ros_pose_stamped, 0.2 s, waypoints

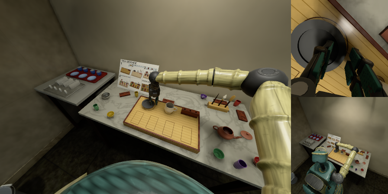R 686 187 79, 0 -1 -100, 42 -91 1, 35. Base. Camera 128 31 654, 69 28 -67, 38 -93 0
pose: {position: {x: 0.6861, y: 0.1866, z: 0.0791}, orientation: {x: 0.977, y: 0.215, z: -0.001, w: 0.003}}
gripper: {position: 0.0355}
base: {forward: 0.0000, left: 0.0000, turn_left: 0.000}

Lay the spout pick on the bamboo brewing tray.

pose: {position: {x: 0.6910, y: 0.1776, z: 0.0999}, orientation: {x: 0.976, y: 0.219, z: -0.001, w: 0.003}}
